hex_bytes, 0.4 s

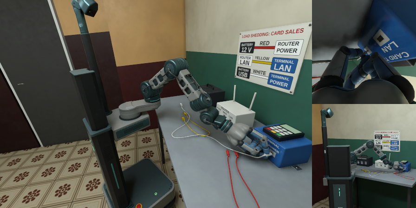R 408 444 448, 70 41 -58, 31 -91 -27, 0, tips 0 -18 158, -23 0 97, 0 1 149, 15 0 128. Base. Camera 497, -4 39 92, 99 10 0

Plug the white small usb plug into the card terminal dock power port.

7E97FA7F2800800800FFF800800800800800800800800800800800800800800800
